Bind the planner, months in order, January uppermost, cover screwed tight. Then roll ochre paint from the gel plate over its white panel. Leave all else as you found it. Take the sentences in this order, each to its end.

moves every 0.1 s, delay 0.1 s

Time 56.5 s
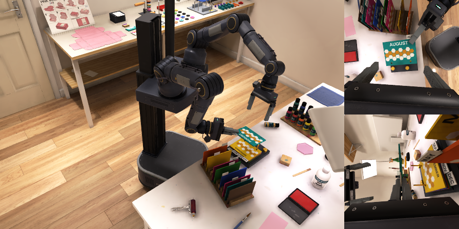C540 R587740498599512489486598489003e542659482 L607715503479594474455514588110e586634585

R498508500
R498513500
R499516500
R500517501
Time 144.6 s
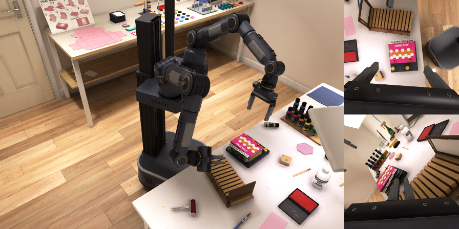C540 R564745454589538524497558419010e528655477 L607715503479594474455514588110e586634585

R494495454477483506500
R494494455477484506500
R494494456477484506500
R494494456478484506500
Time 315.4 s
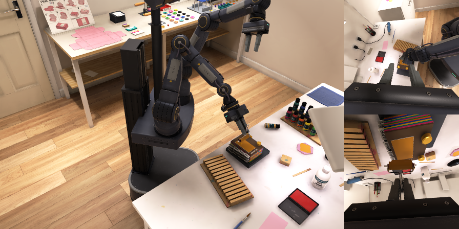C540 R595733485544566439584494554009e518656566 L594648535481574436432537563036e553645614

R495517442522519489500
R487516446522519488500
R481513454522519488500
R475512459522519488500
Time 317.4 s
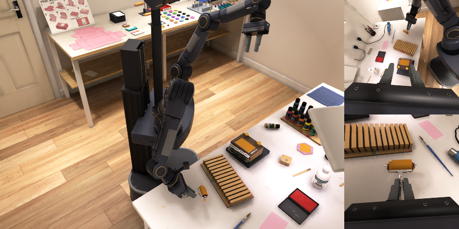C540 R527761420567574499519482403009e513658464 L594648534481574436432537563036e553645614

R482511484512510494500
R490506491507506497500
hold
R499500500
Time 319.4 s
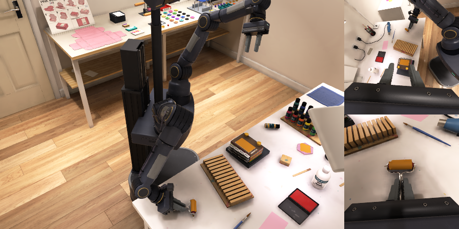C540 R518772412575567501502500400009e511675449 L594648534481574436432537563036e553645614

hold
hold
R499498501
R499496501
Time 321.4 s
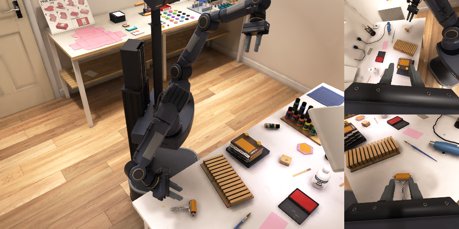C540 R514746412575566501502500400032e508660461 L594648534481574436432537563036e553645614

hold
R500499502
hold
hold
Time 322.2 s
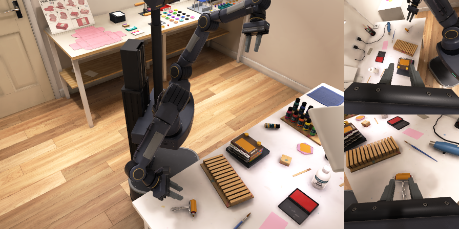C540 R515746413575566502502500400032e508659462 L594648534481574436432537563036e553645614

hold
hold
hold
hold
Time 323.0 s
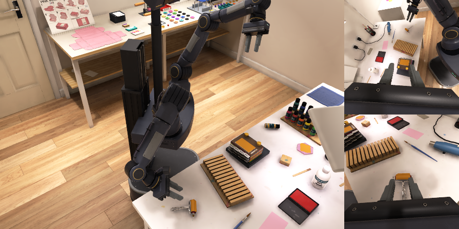C540 R515746413575566501502500400032e508659462 L594648534481574436432537563036e553645614

hold
hold
hold
hold
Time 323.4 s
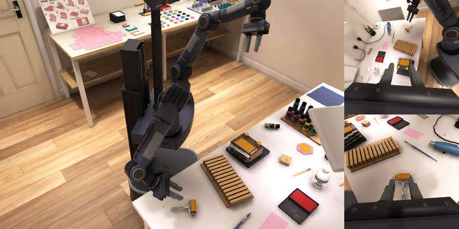C540 R515746413575566501502500400032e508659462 L594648534481574436432537563036e553645614

done
